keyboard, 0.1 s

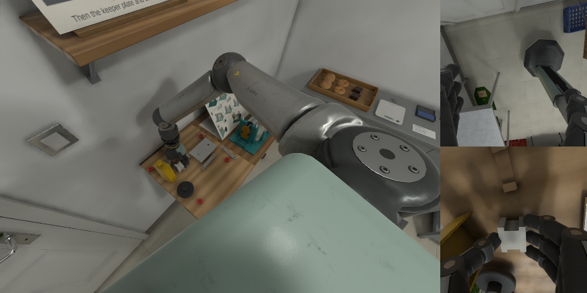R -204 719 366, -1 99 -15, 75 11 65, 28, tips 0 -24 144, 23 21 147, 0 21 147, -23 21 146. L -520 190 -151, 2 100 1, 81 -2 59, 126, tips 0 76 145, 23 -74 147, 0 -74 147, -23 -74 147. Base. Head -36 56. Camera 766, 0 83 55, 100 0 0

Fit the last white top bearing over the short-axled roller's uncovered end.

R> d9 r9 w4 e5 l1 x15
